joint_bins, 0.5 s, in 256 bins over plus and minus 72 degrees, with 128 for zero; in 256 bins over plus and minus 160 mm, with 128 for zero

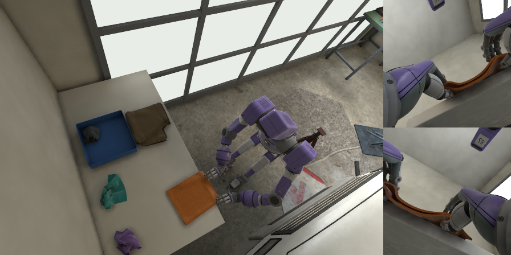R joints 44 11 -55 68 -128 -80 136, 525 -44 20, 99 -4 12, -12 0 99, 19, tips 15 30 124, 21 64 126, 4 64 125, -13 65 122. L joints 64 29 -88 65 -107 -90 154, 547 105 8, 95 -28 11, 11 -3 -99, 1, tips 15 -36 126, 21 -52 126, 4 -52 127, -13 -47 122. Torso joints 369. Base. Camera 1007 71 1469, -38 -30 -87, -80 58 15

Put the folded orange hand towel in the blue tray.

128 129 128 131 129 130 127 52 128 128 128 128 128 128 128 128 128 128 127 128 129 129 128 130 128 129 127 0 128 123 125 128 131 127 128 129 127 128 128 128 128 128 128 128
